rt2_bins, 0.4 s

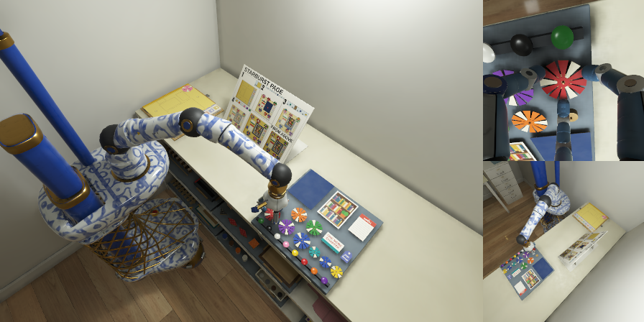R 354 -544 43, 0 0 -100, 65 76 0, 51, tips 0 -33 146, 29 17 147, -30 17 147. Base. Camera -63 -812 983, 42 45 -79, 73 -68 0

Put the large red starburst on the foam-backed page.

0 128 128 128 128 128 128 202 128 131 127 124 126 127 132 126 127 128 128 128
